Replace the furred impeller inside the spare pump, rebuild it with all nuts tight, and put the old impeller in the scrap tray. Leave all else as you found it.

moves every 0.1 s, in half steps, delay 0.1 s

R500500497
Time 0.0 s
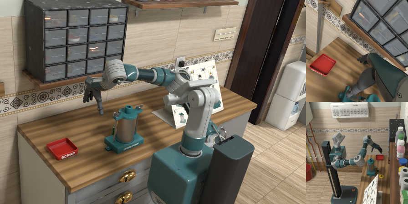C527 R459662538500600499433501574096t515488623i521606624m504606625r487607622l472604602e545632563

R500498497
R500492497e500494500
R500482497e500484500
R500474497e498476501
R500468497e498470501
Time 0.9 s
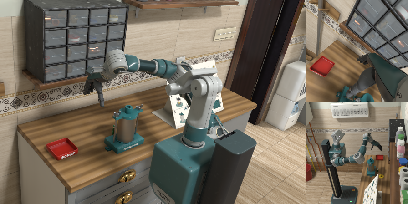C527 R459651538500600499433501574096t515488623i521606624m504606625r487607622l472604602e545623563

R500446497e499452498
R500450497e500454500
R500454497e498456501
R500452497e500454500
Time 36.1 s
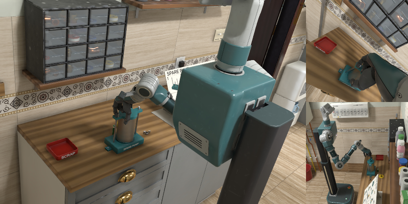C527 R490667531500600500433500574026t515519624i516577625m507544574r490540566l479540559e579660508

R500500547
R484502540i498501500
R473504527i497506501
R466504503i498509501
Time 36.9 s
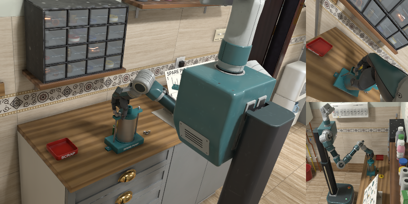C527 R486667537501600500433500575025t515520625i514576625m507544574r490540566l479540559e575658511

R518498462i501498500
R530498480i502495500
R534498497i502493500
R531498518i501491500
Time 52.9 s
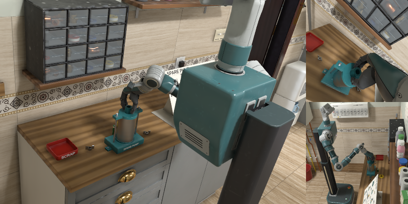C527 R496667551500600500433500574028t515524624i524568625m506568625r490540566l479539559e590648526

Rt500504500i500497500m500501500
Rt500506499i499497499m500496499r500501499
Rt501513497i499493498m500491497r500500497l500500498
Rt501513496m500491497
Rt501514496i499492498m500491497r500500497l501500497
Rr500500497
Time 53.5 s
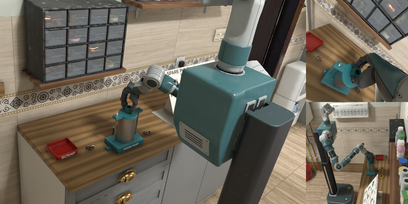C527 R496667551500600500433500574024t516527624i524566625m506566625r490540564l479539558e590648526

Rr500500497l501501498
Rr500500497l500500498
hold
R500496497r500500497l500500498
R500482497e499490511
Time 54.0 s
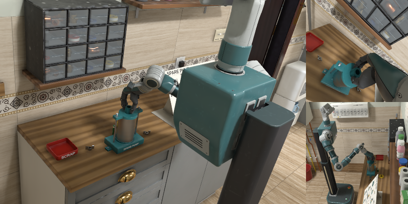C527 R496667550500600500433500574024t516527624i524565625m507566625r491540560l479539554e590648526

R500464497
R499436498t501516496i499491498m499491497r499501499l500501498
R497416503t501518495i499491497m499490496
R487426534t501520494i499490497m499489496r500501499
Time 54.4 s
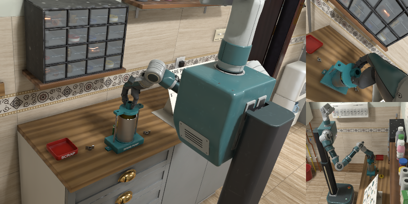C527 R496659551500600500433500574024t516527624i524565625m506566625r490540558l479540552e589646529

R476458575r500501499l500501499
R474494603
R479510609r500502499
R500536597
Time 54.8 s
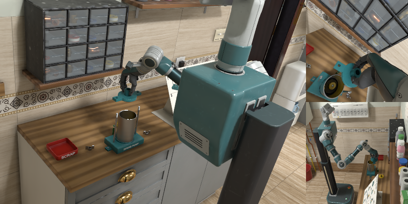C527 R491652566500600499433501574023t515527624i524564625m506565625r490541557l478542551e582640534

R523560580
R545582556
R555590540
R561594529
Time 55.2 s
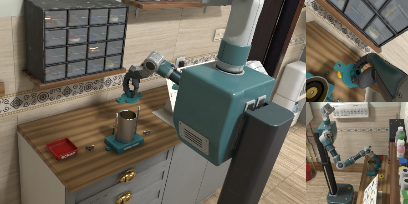C527 R496665581500600499433500574023t515527624i524564625m506565625r490543556l478542551e586640535

R561594529
R560594528
R560594528
R559592526
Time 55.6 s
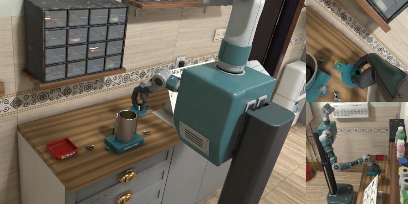C527 R509685587500600500433500574023t515527624i524564625m506565625r490543556l478542551e597643531

R557586525
R545570520
R532550513
R518524506
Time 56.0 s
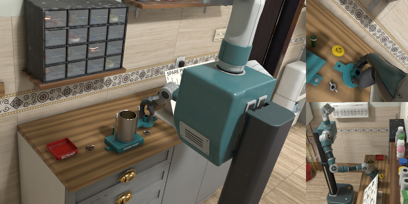C527 R519701592499600500433500574023t515527624i524564625m506565625r490543556l478542551e603645527

R508508501
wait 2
R499498496t502517495i498492498m500491497
Rt501507498i499497499m500496498
Rt500499500i500501500m500501500
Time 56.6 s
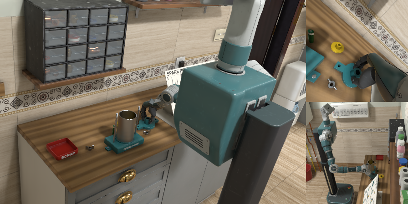C527 R521704593499600500433500574023t515526624i524564625m506565625r490543556l478542551e604645527

Rt500499500m500501500
Rt500499500i500502500m500502500
Rt500498500i500502500m500502500
Rt500496500i500505500m500505500
Rt500491500i500510500m500510500r500497503l500499501
Rt500493500i500509500m500508500r500498506l501498505
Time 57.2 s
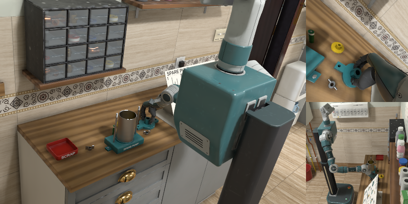C527 R521704593499600500433500574033t515522624i524569625m506571626r490543556l478542551e604645527

Rl500498504
Rr500500503l500499503
Rr500500502l501498503
Rr500500502l501499503
R500484497
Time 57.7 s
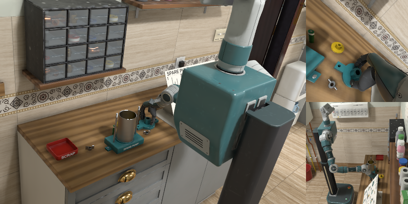C527 R521704593500600500433500574046t515516624i524577625m506577626r490540562l479539556e604645527

R500466497r500500502
R499438496r500500502l500500501e514478520
R496418493t500499500i500502500m501502500e516474523
R484416469t500493500i500507500m501507500l500501501
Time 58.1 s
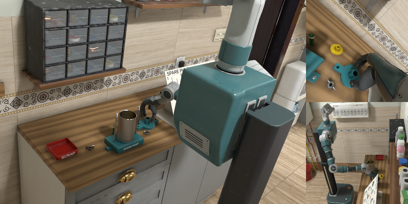C527 R521698593500600500433500574046t515516624i524577625m506577626r490540565l479538558e606643528

R467432439t500488500i500513500m500512500
R455446415t500484500i500516500m500516500
R450452409t500483500i499517500m500517500
R448456407t500483499i499516499m500517500
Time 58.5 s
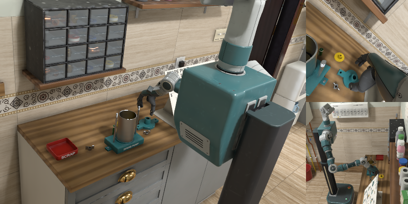C527 R515684584499600500433499574070t515505624i524590626m506590626r490540565l479539559e606642529

R448454410m500511499
R448454410i500504499
R451454411
R454458414
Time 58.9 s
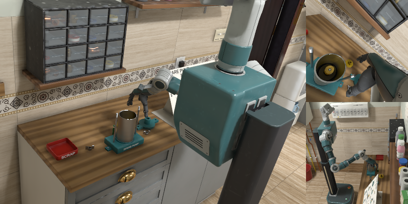C527 R505675566500600500433499574096t515489623i523606624m506606625r490540566l479539559e600646527

R456464419
R468494443
R484530469
R497550490
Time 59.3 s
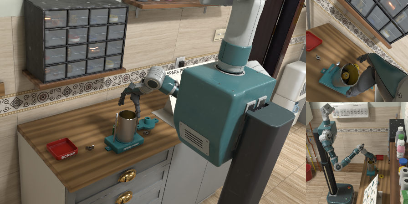C527 R496668551499600500433499574096t515488623i524606624m506606625r490540566l479539559e590649525

R500548497
R500530497
hold
hold
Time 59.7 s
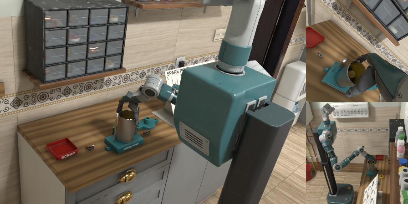C527 R496677550500600500433500574096t515488623i524606624m506606625r490540566l479539559e592651522

Rt500506501i500496501m500498500
Rt500510501i500492501m500494500
Rt500509501
Rt500507500i500495500m500494500
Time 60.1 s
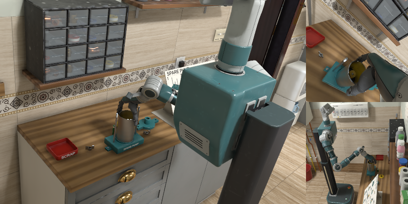C527 R495678550500600500433500574094t515494624i523601625m506604625r490540566l479539559e592652522

Rt500507500i500495500m500494500
Rt500507500i500495500m500494500
Rt500507500i500495500m500494500
Rt500502500i501500500m500494500
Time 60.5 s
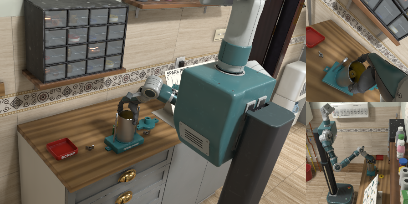C527 R495677550500600500433500574077t515503624i523594625m506596625r490540566l479539559e592652522

Rt500503500i500499500m500499500
Rt500514500i500494500m500495500
Rt501529498i499486501m500488500r500500497l500500498
Rt502540494i499480500m500481498
Rl501500497
Rt502539493i498480500m500481498r500500497
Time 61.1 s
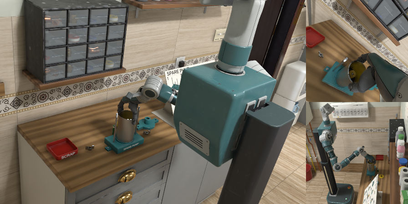C527 R496677550500600500433500574072t515505624i524592625m506593625r490540563l479539558e592652522

Rl501501498
Rr500500497l500500498
hold
Rr499500497l500500498
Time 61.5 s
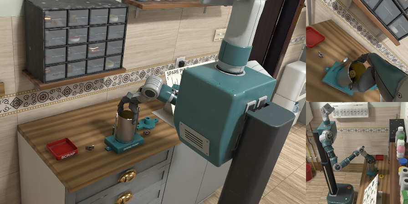C527 R496677550500600500433500574072t515506624i524592625m506593625r491540560l479539554e592651522

R499494498
R499478498
R499456498r500501498l500501498e494486518
R499426496
R500408494
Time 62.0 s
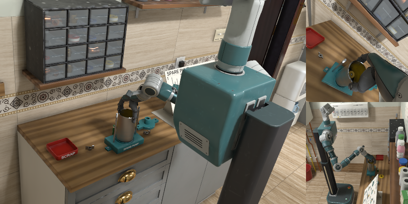C527 R495674550500600500433500574072t515506624i524592625m506593625r490540557l479540552e591651523

R500400497r500502499l500501499
R500402497
R500404497
R487414500
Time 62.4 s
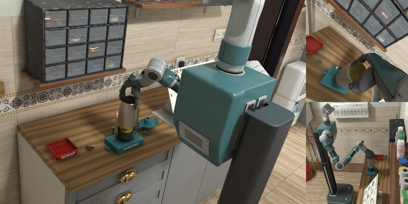C527 R495656550500600500433500574072t515506624i524592625m506593625r490542556l478541551e586646529

R458436512
R428464524
R408486530
R404506531
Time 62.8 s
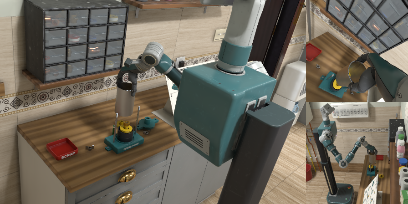C527 R488644553500600500433500574072t515506624i524592625m506593625r490543556l478542551e574641533

R407530523
R421554512
R441578498
R458594488e489522475
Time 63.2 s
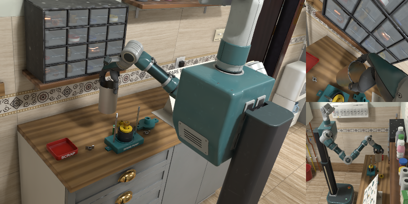C527 R470650559501600499433501574072t515506624i524592625m506593625r490543556l478542551e561638532

R469602482e498526473
R475600482
R479598484
R484586487
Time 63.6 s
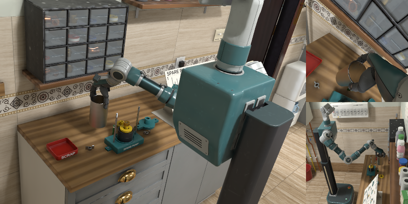C527 R462669556500600500433501574072t515506624i524592626m506593625r490543556l478542551e559643526

R492566491
R498542494
hold
R502500499
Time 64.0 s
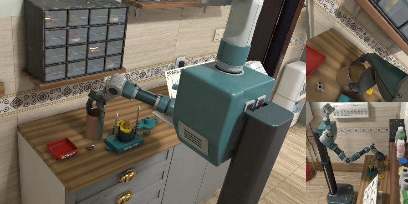C527 R460684555500600500433500574072t515506624i524592626m506593625r490543556l478542551e559646522

hold
hold
R500500497t503533495i498482500m500483498
Rt501514500i499493501m500493500
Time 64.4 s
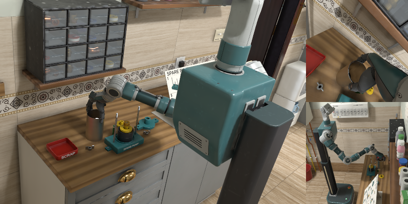C527 R460685555500600500433500574072t515506624i524592625m506593625r490543556l478542551e559647522

Rt500499500i500501500m500501500
Rt500499500i500501500m500501500
Rt500499500i500501500m500501500
Rt500499500i500502500m500502500
Rt500496500i500504500m500504500
Rt500488499i500508500m500510500r500499502l500499501
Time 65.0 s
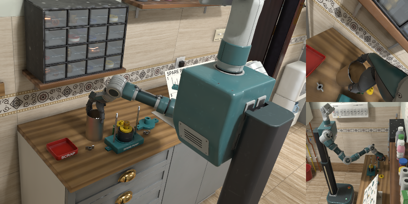C527 R460685555500600500433500574077t515503624i524595625m506596625r490543556l478542551e559646522

Rt500485499m500509500r500498506l501498505
Ri500506499r500499505l500499504
Rr500499503l501499506
Rr500498503
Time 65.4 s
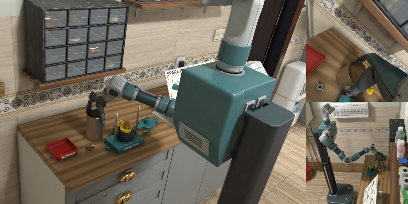C527 R460685555500600500433500574096t515488623i524604625m506606625r490541560l478540554e559647522

Rr500498503l501499504
Rr500499503l500500502
R500498497
R500484497r500501501
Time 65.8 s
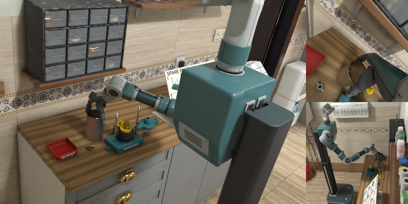C527 R460685555500600500433500574096t515487623i524606624m506606625r490539564l479539559e559647522

R500464497r500501501
R500434497r500501501
R502412496t500502501i500496501m500499500
R510408494500506500500t500507502i500490501m500493500
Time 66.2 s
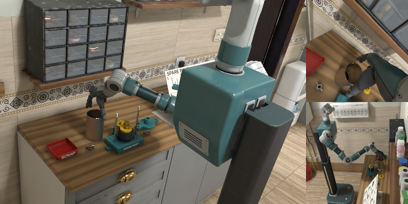C527 R460676555500600500433500574096t515487623i524606624m506606625r490540565l479539559e558645523

R525420492500514500500t500512502i500486501m500488500e497482518
R539448491500524500500t500512501i500488500m500488500
R549474490500532500500t500511500i500489500m500488500
R556494489499538498500t500509499i500489500m500488500
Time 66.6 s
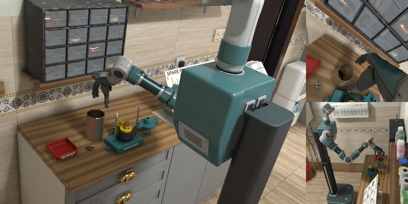C527 R466663554499600500442499581076t515500625i524590626m506593625r490540566l479539559e559643526

R559498490499540498500t500510500i500489500m500488500
R561500488500538500500t500511500i500489500m500488500
R561500488500538500500t500511500i500495500m500488500
R561502488500538500500t500510500i500494500m500495500
